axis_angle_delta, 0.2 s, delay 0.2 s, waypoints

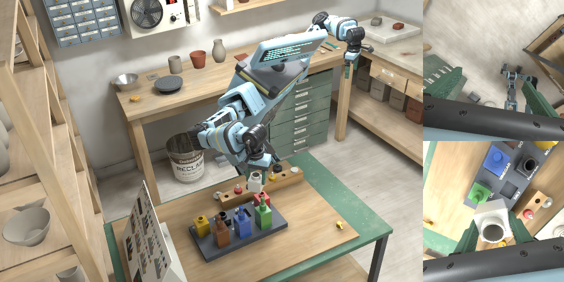R 359 -610 248, -1 0 -100, -97 -25 1, 51. L 368 363 278, 0 0 -100, 0 -100 0, 110. Base. Camera 966 -1540 1238, -54 62 -58, 80 60 -10

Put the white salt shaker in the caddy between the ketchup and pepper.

right position: -0.8 -0.3 -1.4; rotation: 0.01 -0.04 -1.00 6.2; gripper: 4.2
left position: 0.0 0.0 0.0
base: 0.0 0.0 0.0
